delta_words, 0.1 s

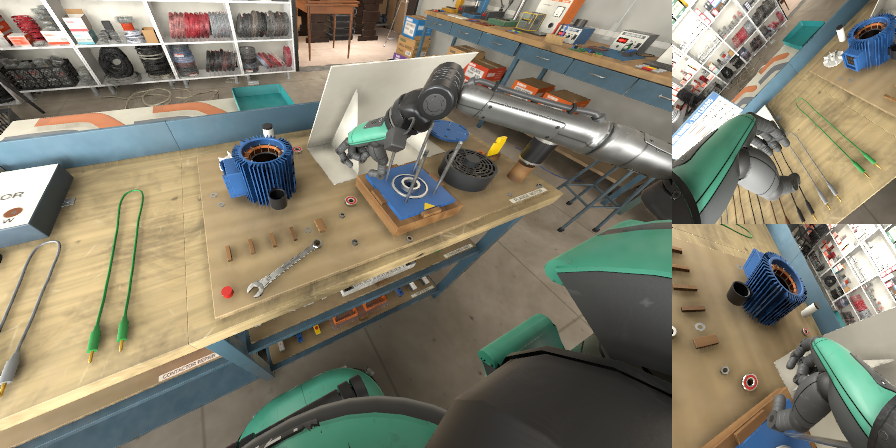R 74 311 414, 7 99 11, -84 0 54, 24, tips 17 20 106, 17 74 108, 6 44 74, -10 40 66, -22 39 60. L -428 140 72, 0 100 0, 24 0 -97, 40, tips 15 -19 124, 21 -74 126, 4 -75 125, -12 -75 122, -27 -77 109. Base. Head -25 43. Camera 415, 5 77 64, 100 -6 0

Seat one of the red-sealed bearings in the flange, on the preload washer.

R left 10 down 21 near 2 cw 7t500500500i500500500m500500500r500500500l500500500 L right 0 open 1t500500500i500500500m500500500r500500500 B500500500
